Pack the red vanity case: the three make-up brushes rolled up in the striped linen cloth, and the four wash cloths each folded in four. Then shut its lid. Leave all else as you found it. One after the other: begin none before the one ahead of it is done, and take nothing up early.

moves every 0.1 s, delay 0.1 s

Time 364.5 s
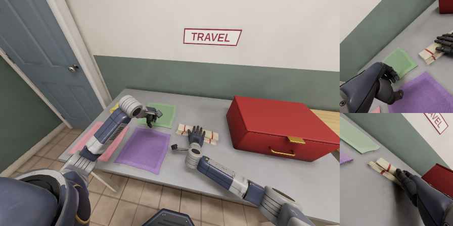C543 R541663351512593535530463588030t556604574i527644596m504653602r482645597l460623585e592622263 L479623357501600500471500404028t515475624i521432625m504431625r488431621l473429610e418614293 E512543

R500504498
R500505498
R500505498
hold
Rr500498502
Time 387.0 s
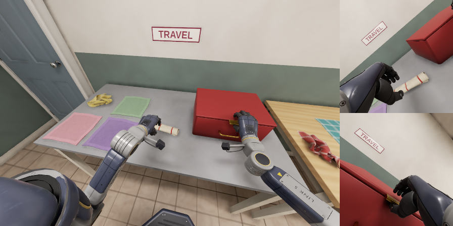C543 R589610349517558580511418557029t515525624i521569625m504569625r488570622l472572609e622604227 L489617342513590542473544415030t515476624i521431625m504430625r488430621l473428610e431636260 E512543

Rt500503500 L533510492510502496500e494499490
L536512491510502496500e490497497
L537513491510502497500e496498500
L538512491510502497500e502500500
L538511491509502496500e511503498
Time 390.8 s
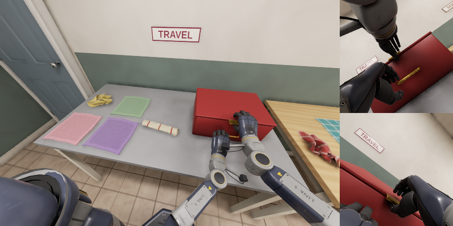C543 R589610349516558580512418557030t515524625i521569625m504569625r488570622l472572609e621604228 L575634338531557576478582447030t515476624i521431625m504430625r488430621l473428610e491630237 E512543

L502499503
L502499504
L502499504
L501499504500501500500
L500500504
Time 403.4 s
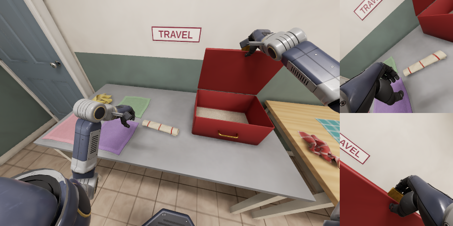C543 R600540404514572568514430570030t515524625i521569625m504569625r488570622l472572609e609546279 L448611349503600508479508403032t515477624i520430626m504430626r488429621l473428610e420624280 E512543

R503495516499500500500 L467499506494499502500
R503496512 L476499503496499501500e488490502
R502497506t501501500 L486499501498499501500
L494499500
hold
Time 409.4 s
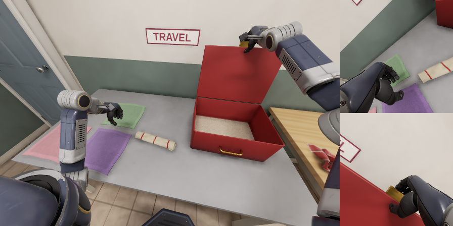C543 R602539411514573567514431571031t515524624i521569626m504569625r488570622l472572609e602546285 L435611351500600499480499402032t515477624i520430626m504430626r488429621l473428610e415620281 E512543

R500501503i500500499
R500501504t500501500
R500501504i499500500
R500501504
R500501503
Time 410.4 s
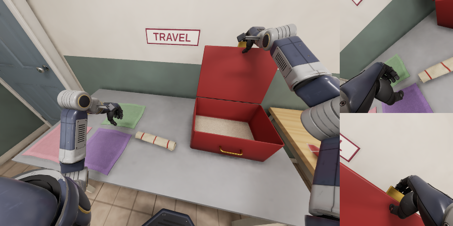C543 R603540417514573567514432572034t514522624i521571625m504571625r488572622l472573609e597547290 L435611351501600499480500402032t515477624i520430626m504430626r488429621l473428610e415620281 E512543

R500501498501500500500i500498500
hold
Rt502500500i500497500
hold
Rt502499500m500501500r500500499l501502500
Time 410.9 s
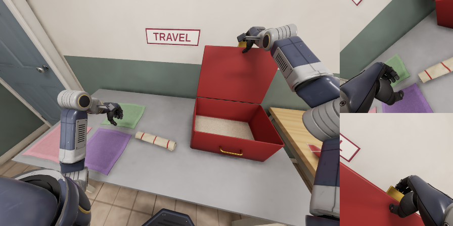C543 R602540416514573567514431571033t514523625i521572626m504571625r488572622l472573609e597547289 L435611351500600499480499402032t515477624i520430626m504430626r488429621l473428610e415620281 E512543

R500501499501500500500t502489500i500507500m500509500r500507499l501510500
Rt502482499i500514499m500514500r500510500l500515500
R500500498t502481499i500516499r500516499
Rt500490499i500509499r500509500
Rt499499500i500502500r500504500
Rt498503500i500498500
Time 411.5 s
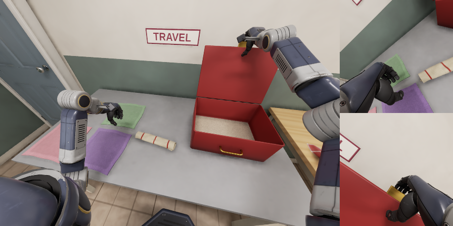C543 R602540416513572568514431571066t516505624i521587625m504585625r487587621l472588609e598548289 L435611351501600499480499402032t515477624i520430626m504430626r488429621l473428610e415620281 E512543

hold
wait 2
R499492496
R498484493499499500500
R496481486498499500500
R494483478497500500500
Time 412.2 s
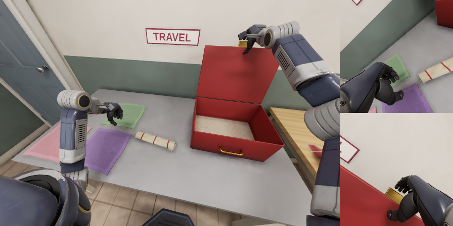C543 R602536414513573567514432572063t515508624i521585625m504585625r487586621l472588609e598545287 L435611351500600499480499402032t515477624i520430626m504430626r488429621l473428610e415620281 E512543

R491488472497500501500
R489493469496500501500
R487497471495500501500e513499489
R485500474495501501500e509505494
R483504477494501501500e505506498
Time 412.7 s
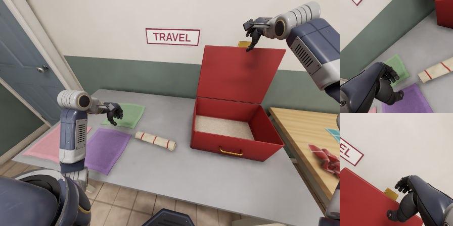C543 R596532400512578562515437576063t515508624i521585625m504585625r487586621l472588609e607543280 L435611351500600499480499402032t515477624i520430626m504430626r488429621l473428610e414620281 E512543

R481506479493501502500e502508500
R479509480493501502500e500507502
R478513481494501501500e500505502
R476516483494501501500
R475518485494501501500
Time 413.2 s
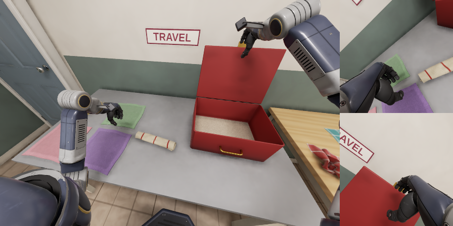C543 R584538389512585552518447583063t515508624i521585625m504585625r487586621l472588609e608546280 L435611351501600499480499402032t515477624i520430626m504430626r488429621l473428610e415620281 E512543

R479517489495501501500
R486513493496500501500
R493507496
hold
hold
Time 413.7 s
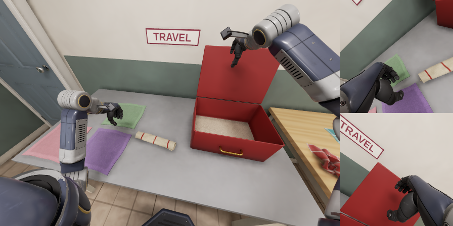C543 R576545385511588546520453586063t515508624i521585625m504585625r487586621l472588609e608547281 L435611351501600499480499402032t515477624i520430626m504430626r488429621l473428610e415620281 E512543

hold
hold
hold
R500498499
hold
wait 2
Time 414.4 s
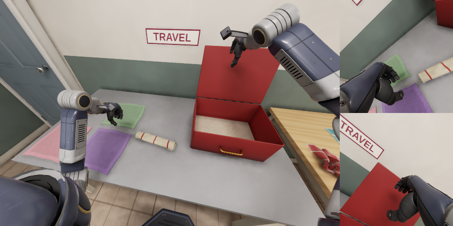C543 R576544385511588546520453586063t515508624i521585625m504585625r487586621l472588609e607547281 L435611351501600499480499402032t515477624i520430626m504430626r488429621l473428610e415620281 E512543

R492505495498501501500t500496500i500505500m500505500r500505500l501504499 L497499499
R482511490497501501500 L493499498
R471516487496501501500r500504500l500503499e493499506 L489499498
R465520485494501501500e490499508 L486499498
R463522483493502502500e487501511 L485498498
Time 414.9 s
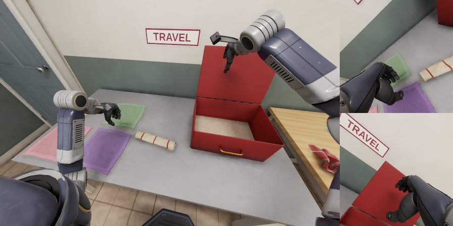C543 R564552380510591540522459589071t515504624i521590625m504590625r487591621l472592608e604547283 L431611351501600499480499402032t515477624i520430626m504430626r488429621l473428610e413620280 E512543

R463523484493502502500e485502512 L486498498
R464524485494501502500e485503512 L487499498
R464524484494501502500e483504513 L487499497
R465525484493502502500e480503514 L487498497
R466525485493502501500 L486498497501500501500
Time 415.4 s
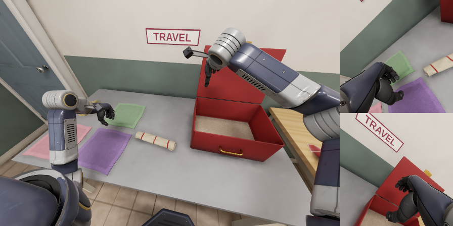C543 R544565371507596528526471592071t515504624i521590625m504590625r487591621l472592608e596548290 L423611350501600499480499402032t515477624i520430626m504430626r488429621l473428610e411619278 E512543

R466526486494501501500 L487498497
R466526486494501502500 L488499496
R467527487494501502500 L488499496
R467527487494501502500e477508511 L488498497
R466527486495501502500 L487498496
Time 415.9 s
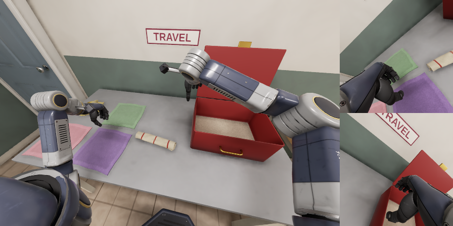C543 R524581364505599516529483594071t515504624i521590625m504590625r487591621l472592608e584553297 L416610349500600500480500402032t515477624i520430626m504430626r488429621l473428610e410619276 E512543

R465527486496501502500 L487498495
R465528486497501501500 L488498495
R465529486497501501500 L488498496
R465530487496501501500e472512506 L487498495
R466530488496500501500e470512505 L488498495
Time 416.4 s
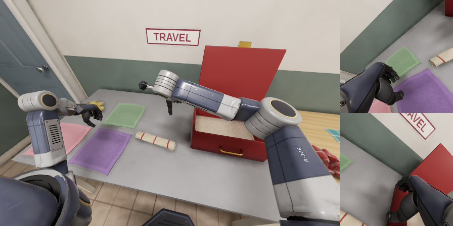C543 R504597357503600509532491594071t515504624i521590625m504590625r487591621l472592608e569560302 L408610347500600500480500402032t515477624i520430626m504430626r488429621l473428610e408618275 E512543

R467531487497500502500e471515504 L489498495
R469532488497501502500e473516502 L489498495
R473533490496501501500e475516500 L490498495
R475534491496501501500e475517499 L490499495
R478536492 L491498496
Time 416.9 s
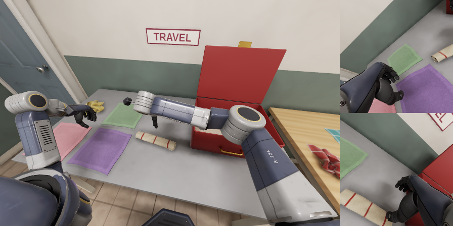C543 R487616351501600501533498594071t515504624i521590625m504590625r487591621l472592608e554568303 L402609345500600500480500402032t515477624i520430626m504430626r488429621l473428610e406617273 E512543

R482538493499500501500 L492499496
R485540495499500501500 L494499497
R488541496e485519495 L495499497
R491534496e489515495 L496499498
R495523497e493512496 L498499498
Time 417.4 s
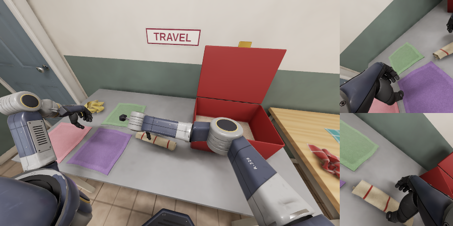C543 R479638349500600500533500594071t515504624i521590625m504590625r487591621l472592608e546579301 L398609344500600500480500402032t515477624i520430626m504430626r488429621l473428610e405616272 E512543

R498511498e496505498
hold
R501499499
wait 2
R501502499
R501507499
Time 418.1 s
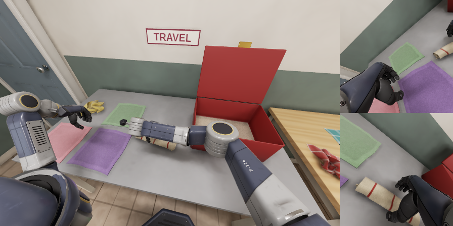C543 R478641349500600500533500594071t515504624i521590625m504590625r487591621l472592608e545581300 L398609344500600500480500402032t515477624i520430626m504430626r488429621l473428610e405616272 E512543

R502511499
R502513499
R502514499
R501514499500499501500
R501512499
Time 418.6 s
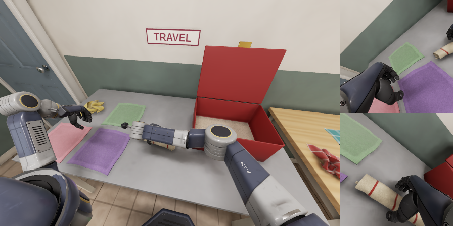C543 R479648349500600500533500594071t515504624i521590625m504590625r487591621l472592608e545585299 L398609344500600500480500402032t515477624i520430626m504430626r488429621l473428610e405616272 E512543

R502507499
hold
R501500499
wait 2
Rt500507500i500494500m500496500r500496500l500494501
Ri500493500m500495500r500495500l500492501
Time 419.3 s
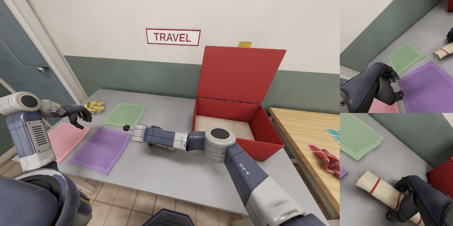C543 R479651349500600500532500595071t515504624i521590625m504590625r487591621l472592608e545586299 L398609344500600500480500402032t515477624i520430626m504430626r488429621l473428610e405616272 E512543

Rt500507500m500495500r500495500
Rt500506500i500494500m500495500r500495500l500495500
Ri500494500m500495500r500495500l500495500
Rt500504500i500494500m500495500r500495500l500495500
Rt500504500i500495500m500495500r500495500l500495500
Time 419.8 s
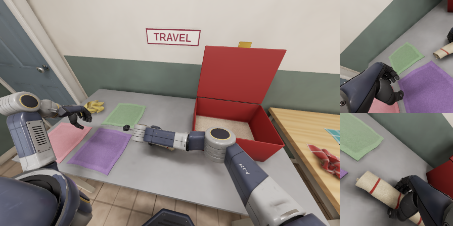C543 R479651349500600500532500595052t515514624i521580625m504582625r487583621l472581609e545586299 L398609344500600500480500402032t515477624i520430626m504430626r488429621l473428610e405616272 E512543

Rt500504500i500495500m500495500r500495500l500495500
Ri500496500m500495500r500495500l500495500
Rt500504500i500496500m500495500r500495500l500495500
Ri500496500m500495500r500495500l500495500
Ri500496500m500495500r500495500l500495500
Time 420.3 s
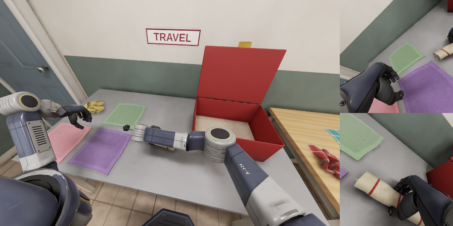C543 R479651349500600500532500595044t515516624i521575625m504575625r488575622l472573609e545586299 L398609344500600500480500402032t515477624i520430626m504430626r488429621l473428610e405616272 E512543

Rt500505500i500496500m500495500r500495500l500495500
Rt500501500i500495500m500495500r500495500l501495500
Ri500496500m500495500r500495500l501495500
Ri500496500m500495500r500495500l500495500
Ri500495500m500495500r500495500l500495500
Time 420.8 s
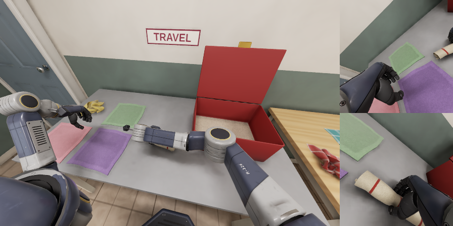C543 R479651349500600500532500595037t515517624i521569625m504569625r487568622l473565609e545586299 L398609344500600500480500402032t515477624i520430626m504430626r488429621l473428610e405616272 E512543

Rm500495500r500495500l500495500
Ri500495500m500494500r500495500l500495500
Ri500495500m500494500r500495500l500495500
Ri500495500m500494500r500495500l500495500
Ri500495500m500494499r500495500l500495500
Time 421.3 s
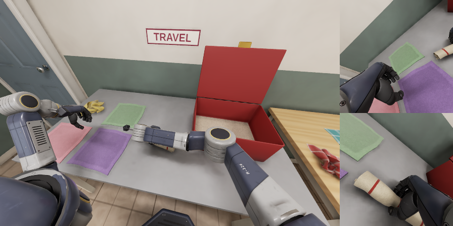C543 R479651349500600500532500595031t515516624i521563626m504562626r487561622l472558609e545586299 L398609344500600500480500402032t515477624i520430626m504430626r488429621l473428610e405616272 E512543

Ri500494500m500494499r500495500l500495500
Ri500494500m500493499r500495500l500494500
Rt500502500i500493500r500494500
Ri500492499m500493499r500494500
Ri500491499m500493499r500494499
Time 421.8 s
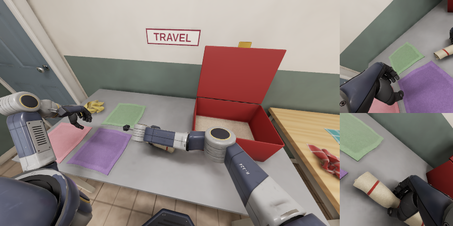C543 R479651349500600500532500595029t515512625i522557627m504556626r487554622l472550609e545586299 L398609344500600500480500402032t515477624i520430626m504430626r488429621l473428610e405616272 E512543

Ri499491498m501493499r500494499
Ri499496499m501493499
Rt500515499i499494498m501497498
Rt501522498i499491497m500496497
Rt501528496i499488495m500494496
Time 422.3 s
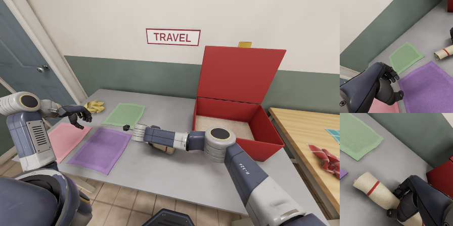C543 R479651349500600500532500595027t515511625i521553626m504552627r487549622l472549609e545586299 L398609344500600500480500402032t515477624i520430626m504430626r488429621l473428610e405616272 E512543

Rt501527496i499487495
Ri499486495m501493497
hold
Rt500524496m501493497
Rt500526495i497486494m500492497
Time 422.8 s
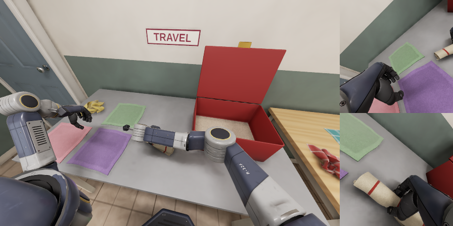C543 R479651349499600500532500595023t516514625i523553626m504551626r487549622l472550609e545586299 L398609344500600500480500402032t515477624i520430626m504430626r488429621l473428610e405616272 E512543

Rt500527495m500491497
hold
hold
R501502498
hold
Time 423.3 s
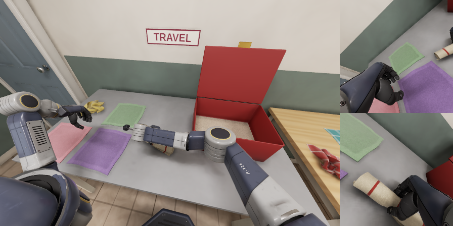C543 R479650349499600500532500595019t516516625i522550625m503549626r487548622l472550609e545586299 L398609344500600500480500402032t515477624i520430626m504430626r488429621l473428610e405616273 E512543

Rt501526495
Ri498489496
hold
hold
Rt501527495
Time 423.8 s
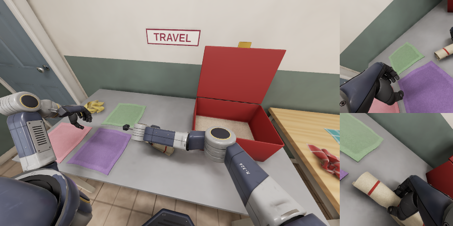C543 R479650349499600500532500595019t516515625i522550625m503549626r487548622l472550609e545586299 L398610344500600500480500402032t515477624i520430626m504430626r488429621l473428610e405616273 E512543

Rt501528495
hold
hold
hold
hold
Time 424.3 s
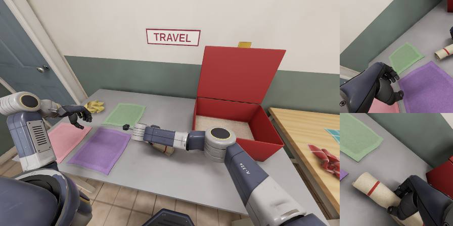C543 R479650349499600500532500595018t516515625i521549625m503548626r487548622l472550609e545586299 L398609344500600500480500402032t515477624i520430626m504430626r488429621l473428610e405616273 E512543

hold
hold
R502500499
R503496499
R503491499501501499500
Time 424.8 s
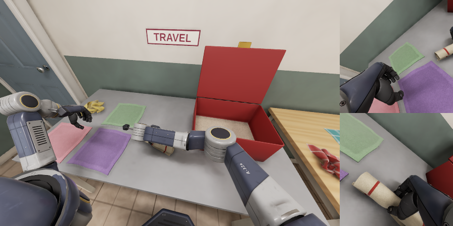C543 R479649349499600500532501595012t516520625i521548625m503547625r487548622l472550609e545585299 L398609344500600500480500402032t515477624i520430626m504430626r488429621l473428610e405616273 E512543

R503485499501500499500t501524495e500490503
R502481499
R503480499
R503481498500499500500
R504482499
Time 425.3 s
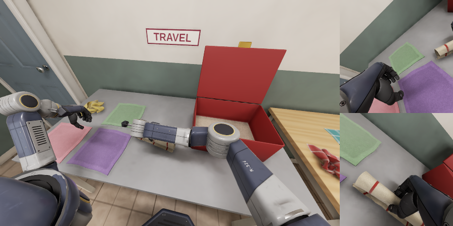C543 R480641349500600500532500595013t516521625i521549625m503548626r487548622l472550609e547581301 L398609344500600500480500402032t515477624i520430626m504430626r488429621l473428610e405616272 E512543

R504482500500499500500
R504482500500499500500
R504482499500499500500
R505483499500499500500e506491502
R504486499e503491502
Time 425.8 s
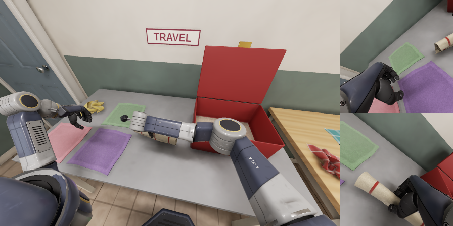C543 R482631349500600500530500595013t516521625i521549625m503548626r487548622l472550609e550576302 L398609344500600500480500402032t515477624i520430626m504430626r488429621l473428610e405616272 E512543

R503490499e501494501
hold
hold
hold
hold
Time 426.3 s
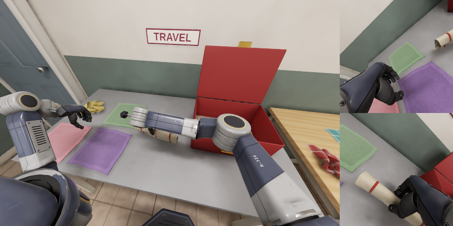C543 R483628349501600500530500595013t516521625i521549625m503548626r487548622l472550609e551575302 L398609344500600500480500402032t515477624i520430626m504430626r488429621l473428610e405616272 E512543

R501499499
hold
R501500499
hold
hold
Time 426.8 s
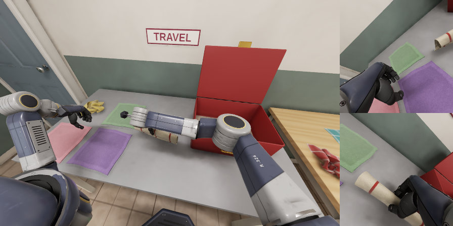C543 R483628349501600500530500595013t516521625i521549625m503548626r487548622l472550609e551575302 L398609344500600500480500402032t515477624i520430626m504430626r488429621l473428610e405616272 E512543

hold
hold
hold
R502488499500499500500
R504476500
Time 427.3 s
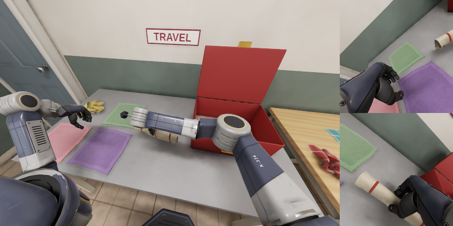C543 R483628349501600500530500595013t516521625i521549625m503548626r487548622l472550609e551574302 L398609344500600500480500402032t515477624i520430626m504430626r488429621l473428610e405616272 E512543

R507466501500499500500
R510460501500498501500e511480502
R513460501e512478502
R516464502500498500500
R517470502
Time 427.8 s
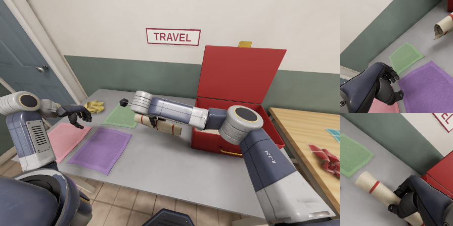C543 R488608350500600500527500596013t516521625i521549625m503548626r487548622l472550609e558564303 L398609344500600500480500402032t515477624i520430626m504430626r488429621l473428610e405616272 E512543

R518476502500499500500
R522481502500499500500
R526483503500499500500
R531485503e525493497
R535486504500499500500e530494495
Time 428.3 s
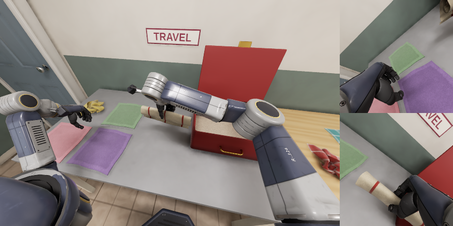C543 R500597352500600500525500597013t516521625i521549625m503548626r487548622l472550609e569560302 L398609344500600500480500402032t515477624i520430626m504430626r488429621l473428610e405616272 E512543

R538487504e532494493
R540488504
R542490504500499500500
R542491504
R542493505
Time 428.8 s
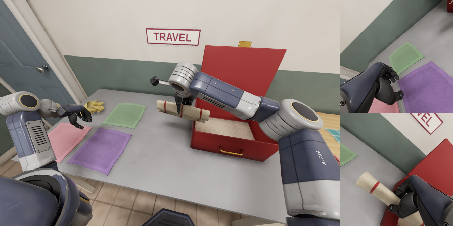C543 R521591355500600500523500597013t516521625i521549625m503548626r487548622l472550609e587559297 L397609344500600500480500402032t515477624i520430626m504430626r488429621l473428610e405616272 E512543

R542495505500499500500e529501486
R540498505e526501486
R539499505e525503485
R540500505e523505485
R542500506e521506485
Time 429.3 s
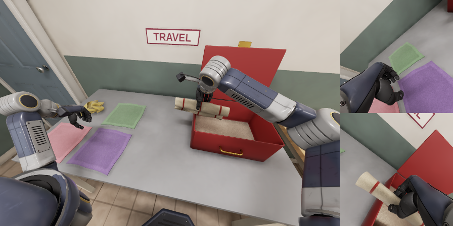C543 R544590359500600500522500598013t516521625i521549625m503548626r487548622l472550609e602561288 L397609344500600500480500402032t515477624i520430626m504430626r488429621l473428610e405616272 E512543

R543502506e522506483
R543503506500499500500
R542504506
R540505506
R537504507
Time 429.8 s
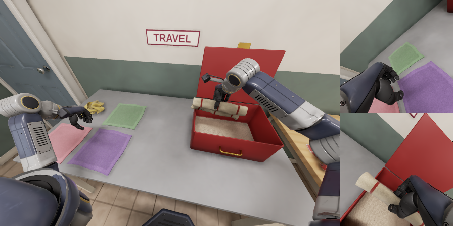C543 R564593362500600500521500598013t516521625i521549625m503548626r487548622l472550609e611565281 L397611344500600500480500402032t515477624i520430626m504430626r488429621l473428610e405617272 E512543

R533505506e510505489
R529507505e508503491
R524510504
R520519503
R519529503
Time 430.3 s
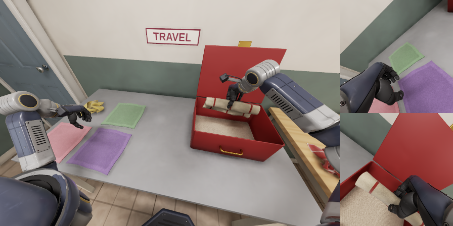C543 R583596366500600500521500598013t516521625i521549625m503548626r487548622l472550609e616569274 L397609344500600500480500402032t515477624i520430626m504430626r488429621l473428610e404616272 E512543

R516536503
R512540503e502520493
R507540502e500519495
R503537502e498519497
R501537501e496519499
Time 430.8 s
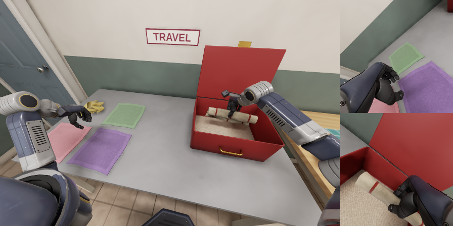C543 R589617368500600500521500598013t516521625i521549625m503548626r487548622l472550609e617580271 L397609344500600500480500402032t515477624i520430626m504430626r488429621l473428610e404616272 E512543

R500535501500499500500e495519499
R500528501e496514499
R501519500e497509500
R500509499e499504499
hold
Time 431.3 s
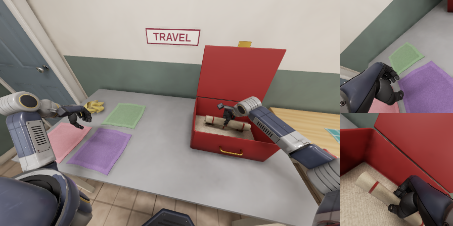C543 R590633369500600500520500598013t516521625i521549625m503548626r487548622l472550609e616587270 L397609344500600500480500402032t515477624i520430626m504430626r488429621l473428610e404616272 E512543

hold
hold
hold
hold
hold
hold
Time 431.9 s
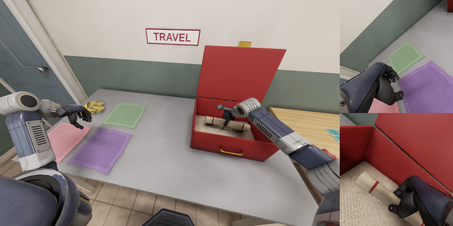C543 R590633369500600500520500598013t516521625i521549625m503548626r487548622l472550609e616587270 L397609344500600500480500402032t515477624i520430626m504430626r488429621l473428610e404616272 E512543

hold
R501501501
R501505504501500499500
R502508506502501499500
R502510508
R502510509502500500500
R502510510503500499500
